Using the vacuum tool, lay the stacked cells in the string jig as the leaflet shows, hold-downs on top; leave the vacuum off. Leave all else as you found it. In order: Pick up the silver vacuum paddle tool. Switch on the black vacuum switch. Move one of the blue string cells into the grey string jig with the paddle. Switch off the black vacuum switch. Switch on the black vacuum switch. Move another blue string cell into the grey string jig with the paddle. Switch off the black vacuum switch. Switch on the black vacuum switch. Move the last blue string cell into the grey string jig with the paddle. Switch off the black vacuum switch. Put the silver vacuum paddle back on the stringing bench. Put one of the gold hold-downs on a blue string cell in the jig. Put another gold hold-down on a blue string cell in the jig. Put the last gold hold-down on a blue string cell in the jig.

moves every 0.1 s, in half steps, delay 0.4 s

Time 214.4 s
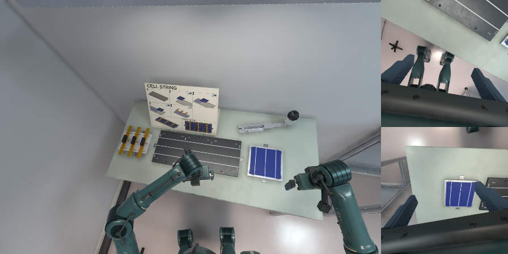C561 R581700283499600499400499495110e594678217 L480709295501600499600499505110e418668253

hold
R500498500 L500498500
R500490500e500490500 L500490500e500490500
R500478500e500478500 L500478500e500478500
R500470500e500468500 L500470500e500468500
R500462500e500462500 L500462500e500462500
R500454500e497456500 L500454500e501458498
R500448500e496454502 L500448500e503458500
R500454500e499456502 L500454500e503458500
R500456500e500458500 L500456500e500458500
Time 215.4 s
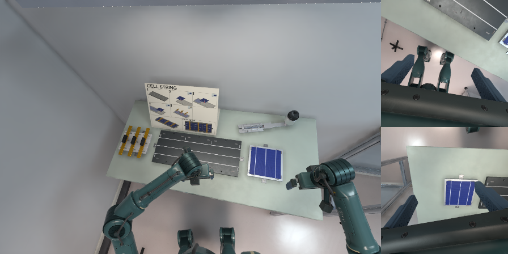C561 R581696283499600499400499495110e594674217 L480705295501600499600499505110e419664253

R500458500e500458500 L500458500e500458500
R500458500e500458500 L500458500e500458500
R500462500e501460498 L500462500e500458500
R500460500e500460500 L500460500e500460500
R500462500e500460500 L500460500e500460500
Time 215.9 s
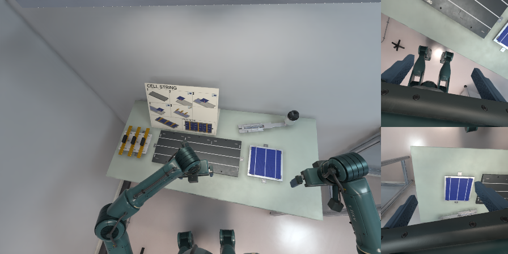C561 R581683283499600500400499495110e593662217 L480692295501600499600499505110e419652253

R500458500e500458500 L500458500e500460500
R500460500e500460500 L500460500e499460502
R500460500e500460500 L500460500e500460500
R500462500e501462498 L500462500e500460500
R500462500e500460500 L500462500e500460500
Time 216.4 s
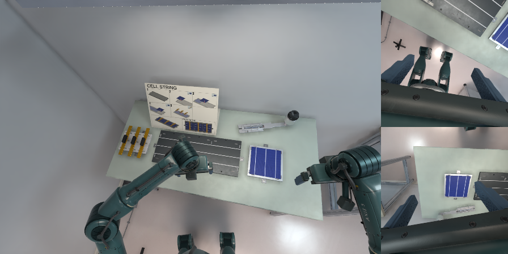C561 R581672283499600499400499495110e593650217 L480681295501600499600499505110e419641253

R500462500e500462500 L500462500e500460500
R500458500e500460500 L500460500e500460500
R500458500e500460500 L500458500e500460500
R500460500e500460500 L500460500e500460500
R500464500e501462498 L500462500e500460500
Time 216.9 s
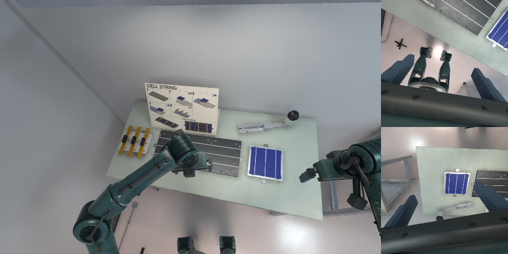C561 R581661283499600499400499495110e593639217 L480670295501600499600499505110e419630253

R500464500e501462498 L500462500e499460502
R500466500e503462500 L500466500e497460500
R500472500e506468499 L500474500e496464502
R500484500e504480498 L500484500e497476500
R500494500
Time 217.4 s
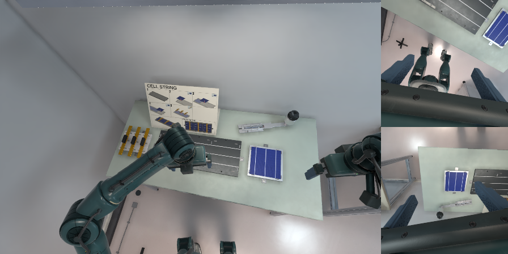C561 R581650283499600499400499495110e593628217 L480659295501600499600499505110e419619253

hold
hold
hold
hold
hold
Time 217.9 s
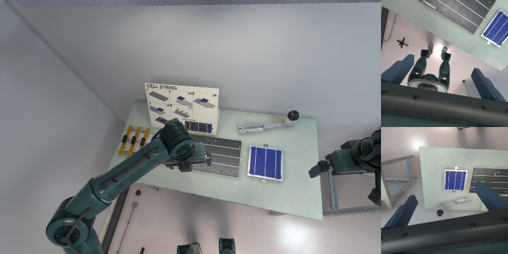C561 R581644283499600499400499495110e594622217 L480653295501600499600499505110e418612253

B501496502
B503490504
B505484506
B506478508
B508473511
B509469512
B510467513
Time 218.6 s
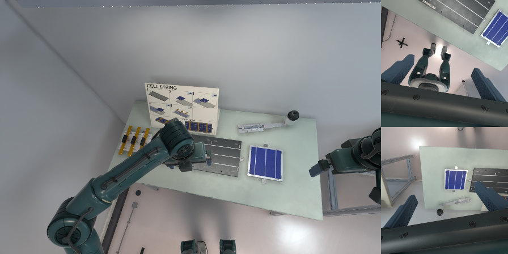C561 R581644284499600500400499494110e596622218 L480653295501600500600499506110e420612253

B510466514
B510467514
B509468513
B508470511
B507474510
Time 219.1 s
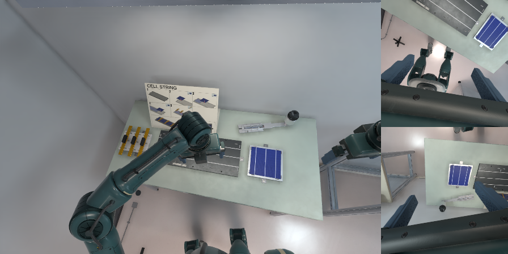C561 R593644293499600499400499490110e609622228 L491653301501600500600499510110e432612256

B506479508
B505485506
B503491504
hold
hold
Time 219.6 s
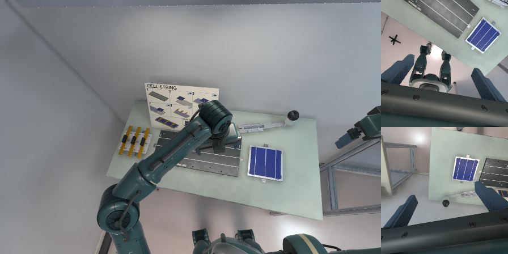C561 R605644305499600499401499486110e624622240 L503653308501600499599499515110e446612260

hold
R499502502
R501510508502504504500
R502522517503508510500
R501534526505512516500
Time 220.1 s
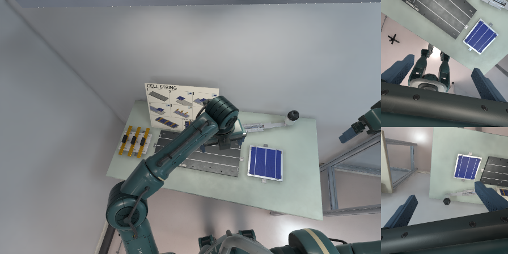C561 R607644308499600499401499484110e628622244 L505653310501600499599499516110e449612261

R499546534509518522500
R496558542509524527500
R494566548509530534500
R492574554508536539500e535574507
R489580557506540545500e535584507
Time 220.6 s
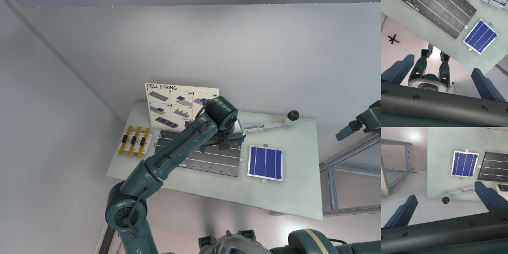C561 R607648311492600502401493490110e630625245 L505653309501600500599499516110e449612261

R486584557504546551500e533590500
R486584557502552554500e529598492
R487586556498556559500
R490584553494560564500
R494584548492562567500
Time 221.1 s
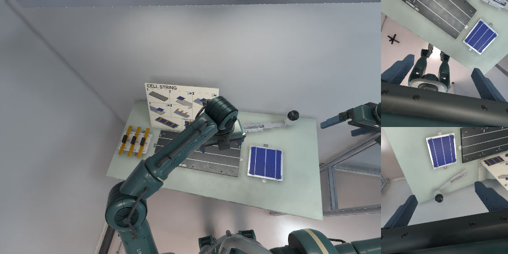C561 R605668325463592516410460518110e638642247 L505653309501600500599499516110e449612261

R500582543488564569500
R506578538487564570500e495610461
R514578531484564571500e487602455
R520576523481562571500e479600451
R526574515482558569500
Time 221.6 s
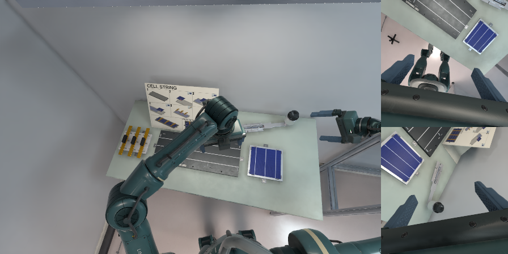C561 R601691339434562542465425557110e644670243 L505653310501600500599499516110e449612261

R531574506483556565500
R532572497484552561500
R532566491486548555500e464564452
R530560487487542550500e464556458
R528556483489536544500e468544463
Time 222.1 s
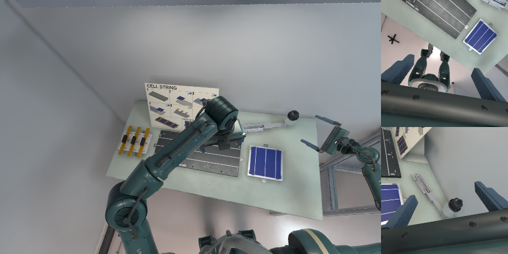C561 R605712347439528574550442564110e640698231 L505653310501600499599499516110e449612261

R523548483490532536500e471532468
R518536486494526528500e477524475
R514528488495518519500
R508518493497510510500
R502506497499504504500
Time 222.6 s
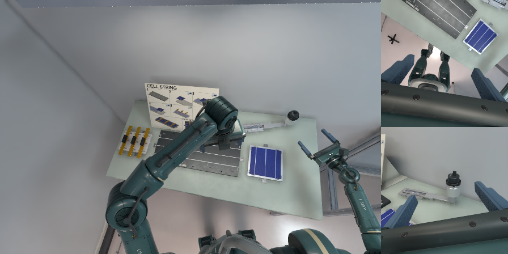C561 R613730344465514593592488537110e630714219 L505653310501600499599499516110e449612261

hold
hold
hold
hold
hold
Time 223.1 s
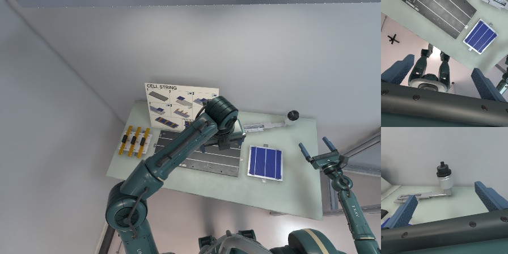C561 R616737342477514596597504522110e627718214 L505653310501600500599499516110e449612261

R500500503
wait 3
R494506521500500500472 L502506504502506497460
R489514544 L507514508506514495460
R483522565 L507520513508522493460
R480526575499500502500 L511524516509526492460
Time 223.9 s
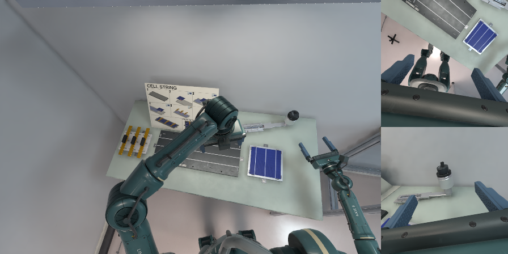C561 R616737342477514596597504523110e627718215 L505653310501600500599499516110e449612261

R480526575 L511524516510526490460
R482526569 L510524513512526491460
R485522559 L509520512512522491460
R489516544 L507514510508516493460
R493510522 L504508505504510495500e494502501
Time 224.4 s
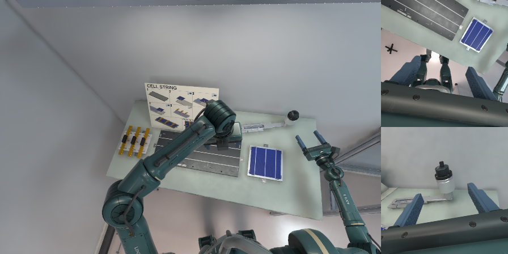C561 R613741355477513596597505523082e624721228 L507657312506600505600494501082e446614263

R498504506
L501498498500500500500
hold
L500500500
R500502503 L500502500
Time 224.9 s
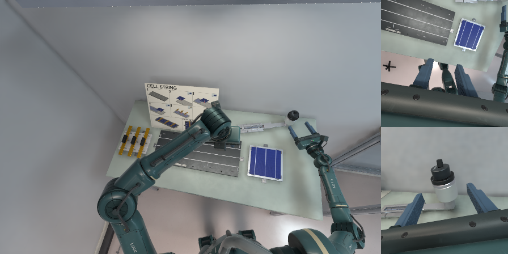C561 R609745369476514596597505523082e618725242 L509662315514598511598488482037e441616264

R495508516 L502506504502506497500
R492518534 L507512508506514495500
R487522553 L509520512508520493500
R483522565 L509524514509526492500
R483516562 L509524514510528490500
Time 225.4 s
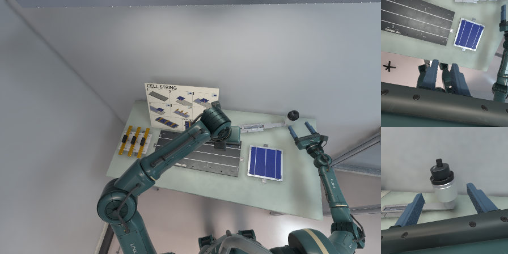C561 R609746369477514596597505523082e618725242 L509661315514598511598488482024e441616264

R486512552 L510522513511526489500
R492506537 L510518510509522492500
R495504524 L508514509508516493500
R499504512 L506508505505508496500e494502501
R499502504 L502502501
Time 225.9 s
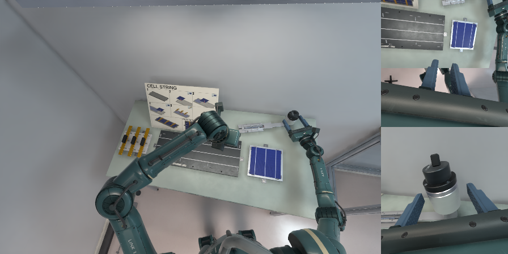C561 R605750383476513596597504523082e607728257 L511667318523596514591483462024e437621267

hold
hold
R500500500500500500460 L502506504502508497500
R500500500500500500460 L507514508506516495500
R500500500500500500460 L510520510508522493500
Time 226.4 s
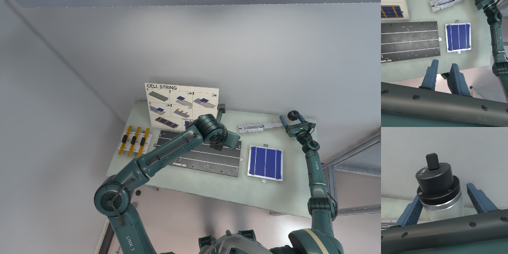C561 R603751389476514596597504523082e602726265 L513670320530594517585482450024e434624268

R500500500500500500460 L510522513510526490500
R500500500500500500460 L512526514513530490500
R500500500500500500490 L513528515514532488500
R500494500500500500490 L513528515513532487500e486536515
R498488499500500500490 L513528515511532489500
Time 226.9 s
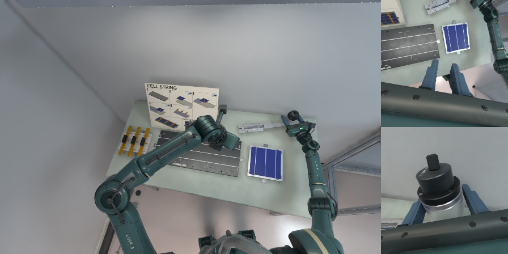C561 R603751389476514596597504523061e602726265 L514673321535592517579481441024e433627270

R497472500501500496500 L513524513513530490500
R496462502501500496500 L511522511513528490500
R496462499 L508520509510522490500
R496474499501500498500 L507516508508516493500
R498486499 L505508504505510496500
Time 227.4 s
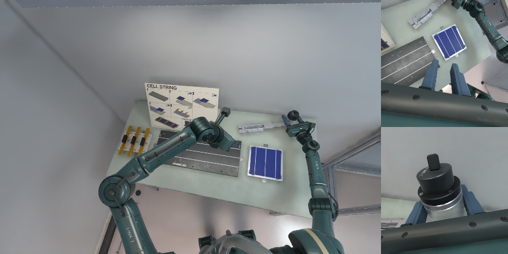C561 R603751389476514596597504523056e603726264 L518680325549586515555482419024e429637274

hold
L498498499
L498498499
hold
hold
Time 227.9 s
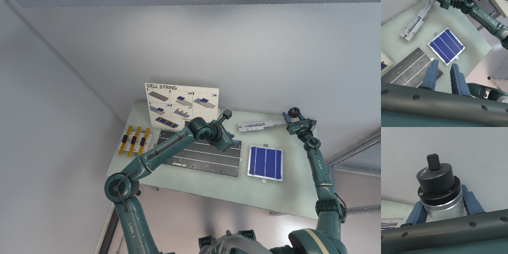C561 R602744389477514596597500523056e609723262 L520685328558581512538486408024e427646277

R499492494499500502500
R497486485
R492486464
R488490443
R483492424
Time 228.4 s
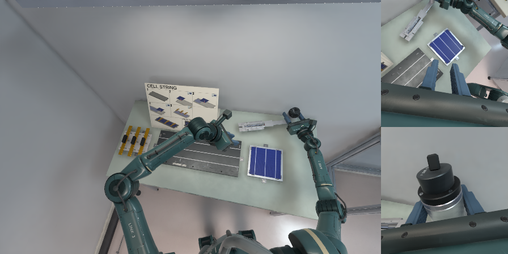C561 R602744389477514596597500523056e609723262 L520685328558581512538487408024e427646277

R478492410
R475494401500498500500
R477494399
R477494399
R474494399
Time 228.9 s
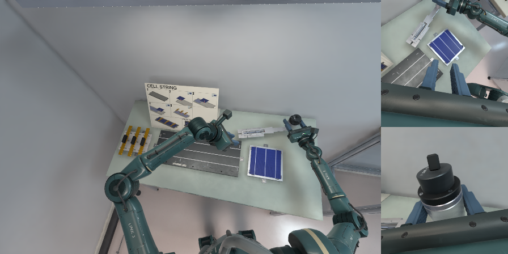C561 R600741374478515596597501522056e620720250 L520685328558581512538486408024e427646277

R462494408
R445496423 L500500500
R421496455502502501500 L502504501501504498500
R405498483502502501500 L504508505502510497500
R397498499502502501500e474538541 L506510509506516495500
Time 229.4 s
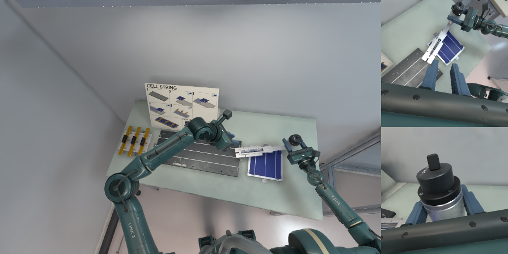C561 R593741346477515596597501523056e631713227 L520685327558581512538486408024e427646277

R395498503499502502500e458552541 L508514509508520493500
R396498501499502502500 L510516507510524490500
R396498501499502502500 L510520510513526490500
R396500504500502503500 L509530512512526491500
R396500504500502503500 L510540510510526490500
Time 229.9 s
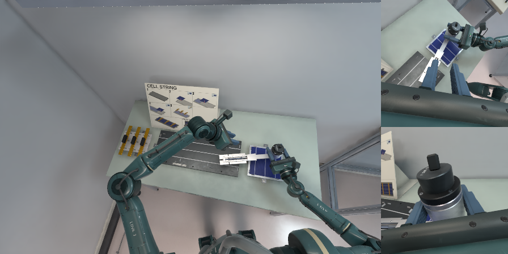C561 R569740338480514597598500520056e629715227 L521687329561578509529489405024e427649278

R398502502499502502500 L510556507509522492500e508548509
R403500502499502502500e413546524 L508570506508516493500e508546506
R418500502500502503500e424540520 L503568502504510498500e505540504
R434502500500502503500 L502558501e503536500
R452498501 L502538501500500500500e500518500
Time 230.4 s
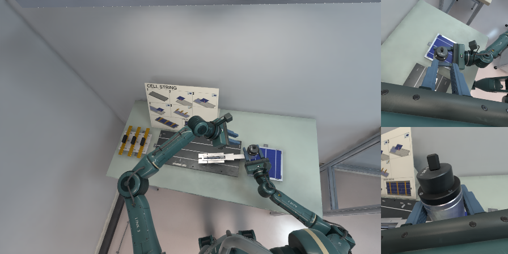C561 R540740339483515597598500517056e611732237 L524695331569572501504497400024e429660281

R468502499e472508507 L500528500
R486498499 L499512502
hold
L500502497
R500500500
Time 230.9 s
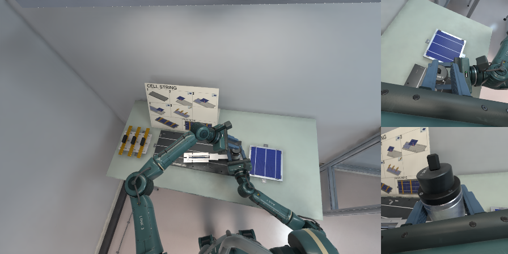C561 R521741339485515598599500515056e592741242 L525711332571571498498499400024e431670282

hold
B500501498
B500504493
B499508487
B499512482
B498516478
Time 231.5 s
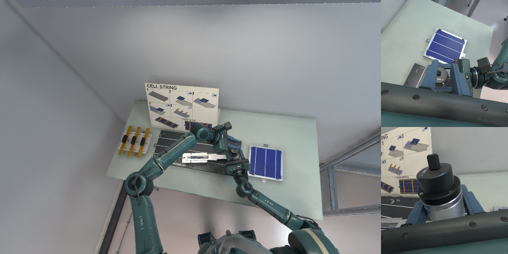C561 R520740339484514598599501516056e591741242 L525712332571571498498499400024e430670282

B498519473
B498521469
B498524465
B498527460
B498529456
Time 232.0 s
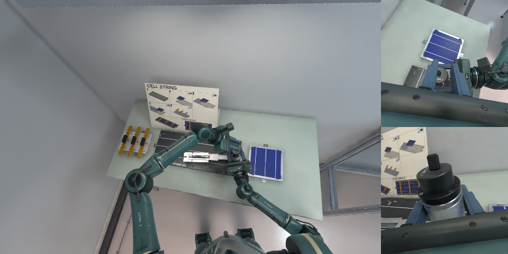C561 R523740337490514598599501510056e588741237 L527712330570571495493499400024e430670285

B497531454
B497534451
B497535449
B498536447
B498537445
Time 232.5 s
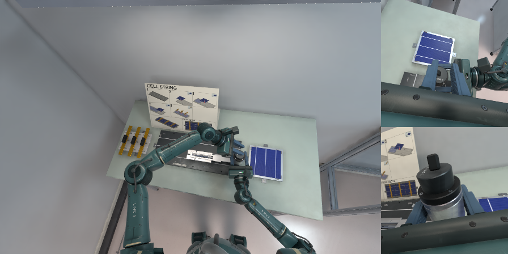C561 R528740332504514599600501496056e578741223 L531711324569571485479499402024e429670293

B498538443
B497539442
B497539443
B497539443
R500498500 B497538444
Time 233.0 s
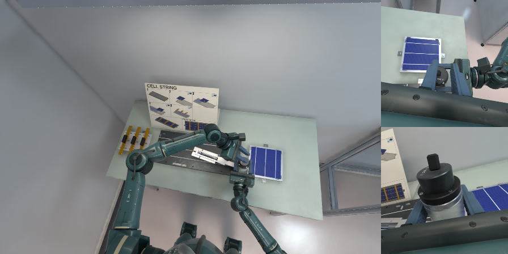C561 R533740323523514596597501477056e561741207 L535712315564571471460499408024e428670305

B497537445
L500500500 B498536447
B498535449
B497533451
B497531454
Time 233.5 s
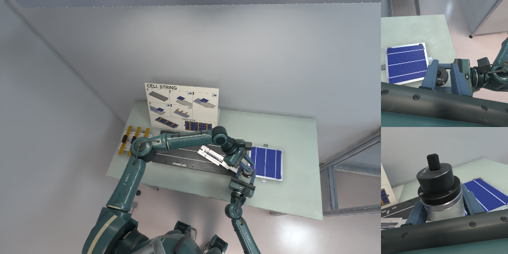C561 R538740312543514589590501456056e539741192 L537712304557571458441499419024e431670317

B498529458
B498526462
B498523466
B498520469
B498518474
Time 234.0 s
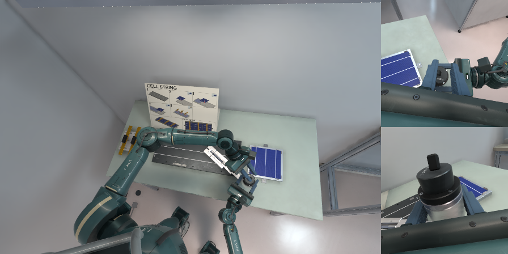C561 R539740302560514579580501440056e518741184 L537712294548571448427499432024e436670327

B498515479
B499511484
B500507488
B500504494
hold
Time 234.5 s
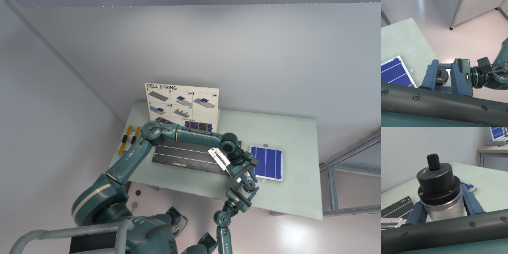C561 R539740295569514571571501430056e503741181 L536712288541571442419499442024e440670333

hold
hold
hold
L504524498
L505548496501500498500
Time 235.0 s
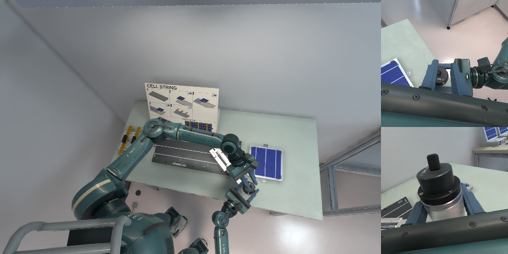C561 R539740293572514568569501427056e499741181 L536712286538571441417499445024e441670335

L501552496
L495540496
L488522493
L483508489
L486502492
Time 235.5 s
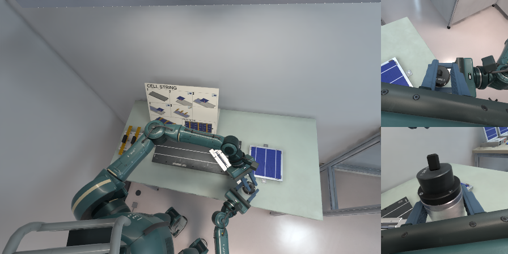C561 R539740293572514568569501427056e499741181 L536717286539571441417500445024e442673335

L495498496
L506476502e507482498
R503498500 L511452506e511470496
R510496493502504501500 L508432509e503462500
R519494485500510500500 L501424511500498500500
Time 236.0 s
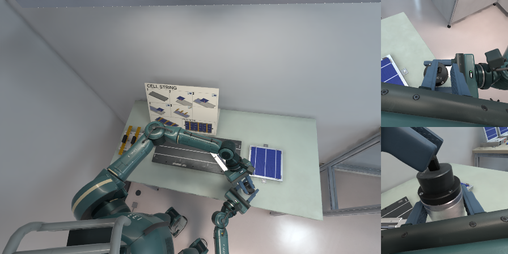C561 R539740293572514568569500427056e499741181 L534722284539571441417500445024e440676336

R524492475500518500500 L480438533500488500500
R527492468500522500500 L457458556500480500500
R528494461500528500500 L441480571500474500500e415478548
R527496455502534501500 L436496574498470499500e408482545
R524498453502538501500 L435504576498470499500e402486539
